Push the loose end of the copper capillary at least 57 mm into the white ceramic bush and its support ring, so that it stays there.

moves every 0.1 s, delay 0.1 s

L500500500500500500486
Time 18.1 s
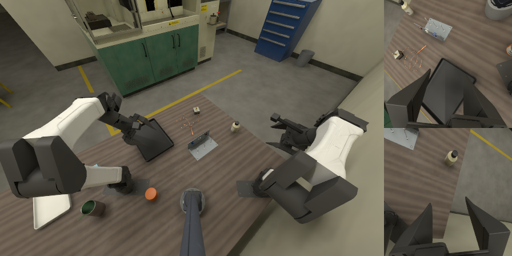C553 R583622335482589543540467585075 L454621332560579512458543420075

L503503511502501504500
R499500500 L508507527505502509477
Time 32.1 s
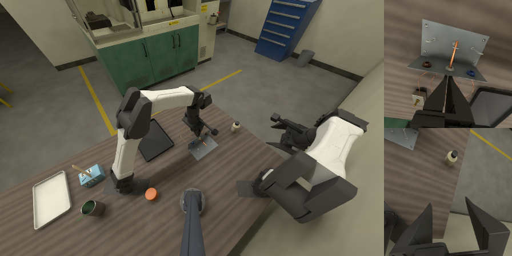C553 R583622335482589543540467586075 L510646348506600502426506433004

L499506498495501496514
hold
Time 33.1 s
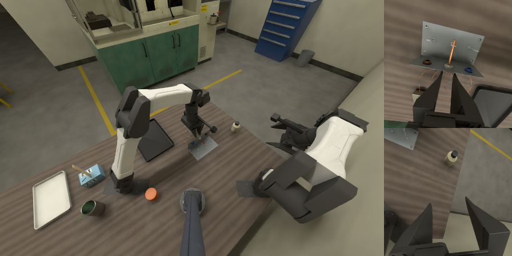C553 R583622335482589543540467586075 L509640350510599499425507434027

L495445521513500482503
L488455507513500482500
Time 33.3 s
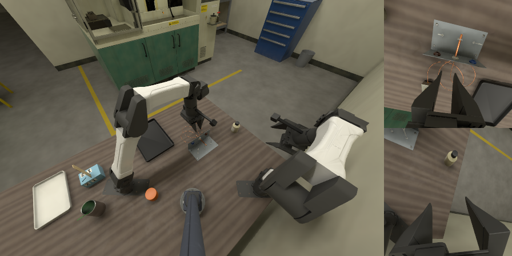C553 R583622335482589543540467586075 L509634354515599503426513434030

L485466497512500484500
L489480494508501488500
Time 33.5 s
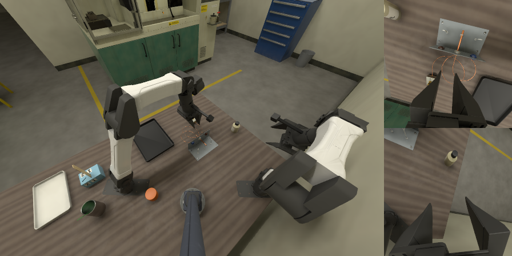C553 R583622335482589543540467586075 L506628355522597509428523434030

L496490498
hold
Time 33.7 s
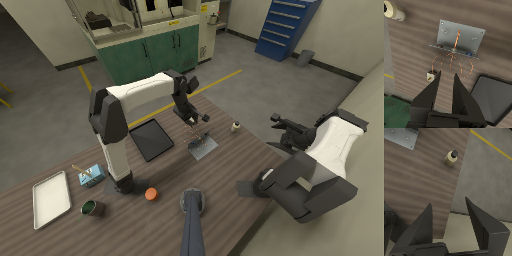C553 R583622335482589543540467586075 L504625353526596512429528435030

hold
hold
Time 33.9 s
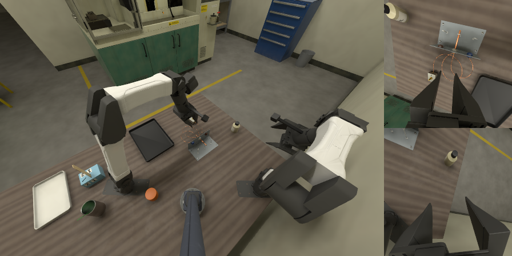C553 R583622335482589543540467586075 L504625353528595513429530436030

L500498501
L499498501501500498500
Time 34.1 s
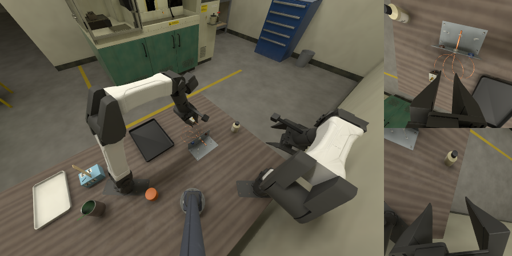C553 R583622335482589543540467586075 L505625354529595514430531436030

hold
hold
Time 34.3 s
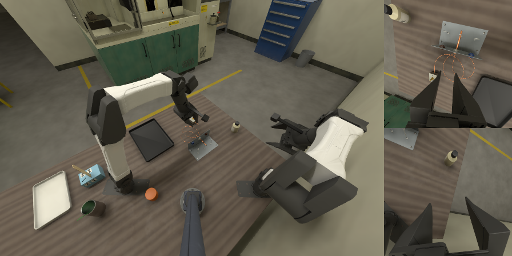C553 R583622335482589543540467586075 L505625354529595514430531436030

hold
hold
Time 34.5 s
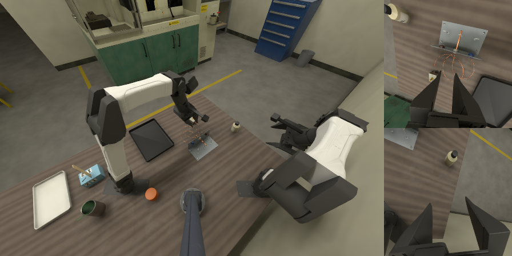C553 R583622335482589543540467586075 L505625354529595514430531436030

hold
hold
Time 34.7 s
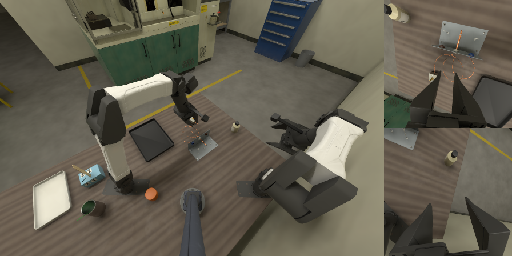C553 R583622335482589543540467586075 L505625354529595514430531436030

hold
hold
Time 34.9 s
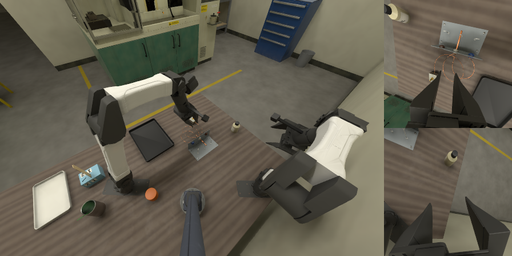C553 R583622335482589543540467586075 L505625354529595514430531436030

hold
hold
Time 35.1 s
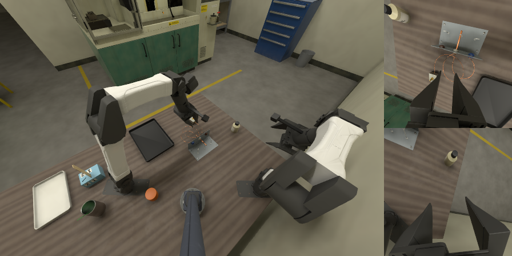C553 R583622335482589543540467586075 L505625354529595514430531436030

done
